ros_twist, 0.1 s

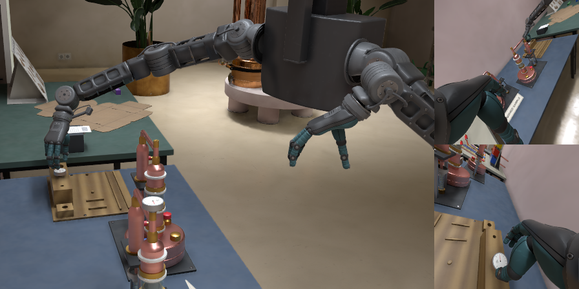R 498 -646 120, 0 1 -100, 84 55 1, 55, tips 15 12 124, 24 82 125, 6 82 125, -10 40 66. L 390 300 397, 0 0 -100, -58 82 0, 96, tips 15 12 123, 21 -106 124, 4 -106 125, -13 -107 122. Base. Camera 1390 920 851, -68 -64 -35, -70 71 5

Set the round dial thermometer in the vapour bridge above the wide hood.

right_twist: {linear: {x: -0.002, y: -0.004, z: 0.004}, angular: {x: -0.04, y: 0.00, z: 0.07}}
right_gripper: {position: 0.055}
right_thumb: {thumb_x: 0.000, thumb_y: 0.000, thumb_z: 0.000}
right_index: {index_x: 0.000, index_y: 0.000, index_z: 0.000}
right_middle: {middle_x: 0.000, middle_y: 0.000, middle_z: 0.000}
right_ring: {ring_x: 0.000, ring_y: 0.000, ring_z: 0.000}
left_twist: {linear: {x: 0.000, y: 0.000, z: 0.000}, angular: {x: 0.00, y: 0.00, z: 0.00}}
left_gripper: {position: 0.096}
left_thumb: {thumb_x: 0.000, thumb_y: 0.000, thumb_z: 0.000}
left_index: {index_x: 0.000, index_y: 0.000, index_z: 0.000}
left_middle: {middle_x: 0.000, middle_y: 0.000, middle_z: 0.000}
left_ring: {ring_x: 0.000, ring_y: 0.000, ring_z: 0.000}
cmd_vel: {linear: {x: 0.000, y: 0.000}, angular: {z: 0.00}}
